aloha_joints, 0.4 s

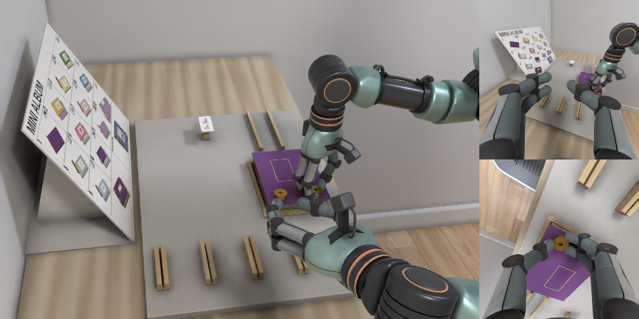R joints -13 -5 118 -5 -105 -34, 339 -222 860, 0 0 -100, 85 52 0, 14, tips 0 -15 145, 12 17 146, -12 15 146. L joints -1 5 106 79 -76 18, 474 41 1045, 28 -94 -20, -96 -29 0, 23, tips 0 21 145, 12 -20 146, -12 -19 146. Torso joints 812. Base. Camera 669 601 1554, -17 -79 -59, -98 18 3
[-0.018, 0.086, 1.845, 1.380, -1.324, 0.323, 0.18, 0.000, 0.021, 0.145, 0.012, -0.020, 0.146, -0.012, -0.019, 0.146, -0.233, -0.084, 2.060, -0.088, -1.825, -0.590, 0.11, 0.000, -0.015, 0.145, 0.012, 0.017, 0.146, -0.012, 0.015, 0.146, 0.812, 0.000, 0.000, 0.000]

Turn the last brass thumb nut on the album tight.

[-0.016, 0.086, 1.842, 1.380, -1.324, 0.323, 0.18, 0.000, 0.021, 0.145, 0.012, -0.020, 0.146, -0.012, -0.019, 0.146, -0.229, -0.084, 2.054, -0.080, -1.824, 0.333, 0.00, 0.000, 0.007, 0.134, 0.012, -0.001, 0.139, -0.012, -0.003, 0.138, 0.812, 0.000, 0.000, 0.000]
